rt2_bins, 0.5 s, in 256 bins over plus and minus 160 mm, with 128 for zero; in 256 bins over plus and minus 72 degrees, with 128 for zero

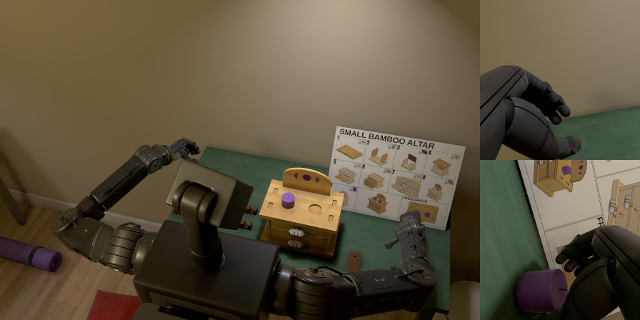R 635 -465 38, 26 -41 -87, 93 34 12, 58, tips 12 4 104, 18 75 105, 3 74 105, -10 75 102, -23 76 91. L 581 271 264, 32 -53 -78, -95 -21 -25, 22, tips 13 -22 105, 18 -56 106, 4 -56 106, -11 -57 102, -23 -59 92. Base. Camera -415 -268 1342, 66 25 -70, 30 -95 -6

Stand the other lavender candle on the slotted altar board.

0 129 127 123 128 128 128 129 128 137 128 127 119 128 128 120 128 128 121 128 127 119 129 128 128 128 128 128 128 185 128 128 128 128 128 128 128 128 128 128 128 128 128 128 128 128 128 128
